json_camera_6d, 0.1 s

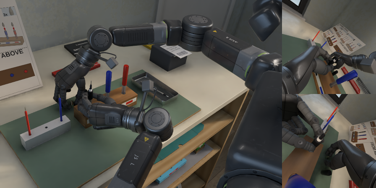R -217 28 843, -11 79 60, -78 30 -54, 17, tips 15 30 125, 24 62 125, 6 63 125, -10 40 66, -21 39 60. L -143 9 767, -50 -39 77, 87 -21 45, 9, tips 15 -35 124, 23 -59 126, 7 -60 125, -9 -40 59, -21 -39 53. Base. Camera 1376, 12 -79 -60
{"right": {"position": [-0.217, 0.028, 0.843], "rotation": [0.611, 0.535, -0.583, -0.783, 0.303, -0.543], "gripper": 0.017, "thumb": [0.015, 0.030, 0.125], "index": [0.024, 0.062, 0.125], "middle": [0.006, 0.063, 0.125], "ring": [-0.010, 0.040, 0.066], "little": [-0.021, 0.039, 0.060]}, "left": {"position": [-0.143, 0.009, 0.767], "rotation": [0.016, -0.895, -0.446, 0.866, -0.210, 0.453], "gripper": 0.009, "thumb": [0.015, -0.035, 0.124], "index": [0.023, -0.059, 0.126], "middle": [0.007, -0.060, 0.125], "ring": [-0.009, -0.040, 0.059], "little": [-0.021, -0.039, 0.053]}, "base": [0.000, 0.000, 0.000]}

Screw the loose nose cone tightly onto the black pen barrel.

{"right": {"position": [-0.217, 0.028, 0.843], "rotation": [0.611, 0.535, -0.583, -0.783, 0.303, -0.543], "gripper": 0.015, "thumb": [0.015, 0.033, 0.125], "index": [0.024, 0.060, 0.126], "middle": [0.006, 0.061, 0.125], "ring": [-0.010, 0.040, 0.066], "little": [-0.021, 0.039, 0.059]}, "left": {"position": [-0.143, 0.009, 0.767], "rotation": [0.016, -0.895, -0.445, 0.866, -0.210, 0.453], "gripper": 0.000, "thumb": [0.017, -0.053, 0.117], "index": [0.022, -0.049, 0.122], "middle": [0.006, -0.051, 0.121], "ring": [-0.010, -0.040, 0.057], "little": [-0.021, -0.040, 0.052]}, "base": [0.000, 0.000, 0.000]}
